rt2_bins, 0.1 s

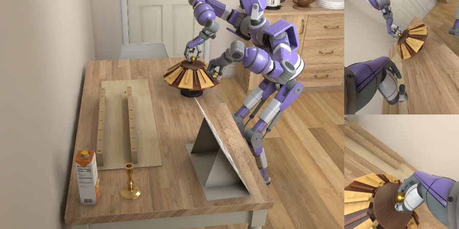R 467 -91 224, 0 -1 -100, 95 -33 1, 28, tips 15 25 125, 24 68 126, 7 68 126, -10 40 66. L 555 298 273, 39 0 -92, 0 100 0, 10, tips 17 -29 106, 18 -65 108, 6 -44 74, -10 -41 65. Base. Camera 1503 1911 1147, -36 -79 -50, -91 41 1

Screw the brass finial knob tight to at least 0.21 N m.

0 129 128 128 128 129 95 227 128 134 127 128 125 127 128 126 127 128 128 127 128 128 128 128 128 128 230 128 128 128 128 128 128 128 128 128 128 128 128 128 128 128
